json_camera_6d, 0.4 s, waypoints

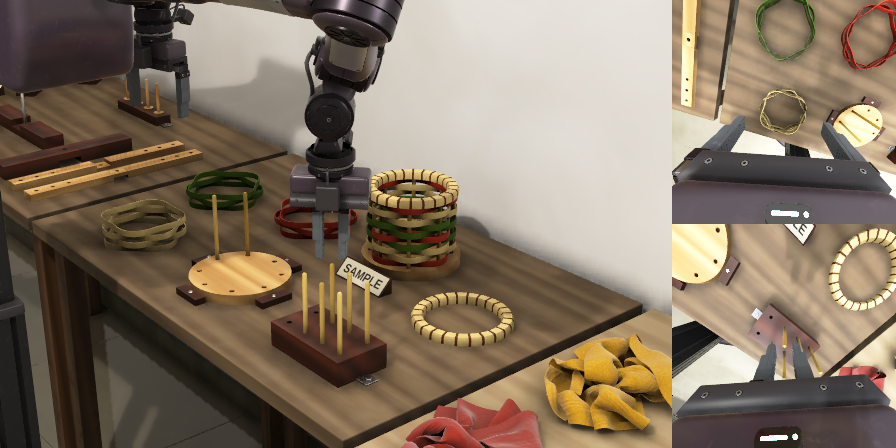R -7 36 1618, 0 92 39, 99 4 -12, 22. L -318 -214 2014, 0 92 39, 80 23 -56, 110. Base. Camera 821, -1 -92 -39
{"right": {"position": [-0.007, 0.036, 1.618], "rotation": [0.124, -0.392, 0.912, 0.992, 0.045, -0.116], "gripper": 0.022}, "left": {"position": [-0.318, -0.214, 2.014], "rotation": [0.603, -0.311, 0.734, 0.798, 0.231, -0.557], "gripper": 0.110}, "base": [0.000, 0.000, 0.000]}

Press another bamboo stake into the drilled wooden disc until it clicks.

{"right": {"position": [-0.005, 0.123, 1.652], "rotation": [0.123, -0.389, 0.913, 0.992, 0.044, -0.115], "gripper": 0.022}, "left": {"position": [-0.318, -0.214, 2.015], "rotation": [0.603, -0.310, 0.735, 0.797, 0.231, -0.557], "gripper": 0.110}, "base": [0.000, 0.000, 0.000]}
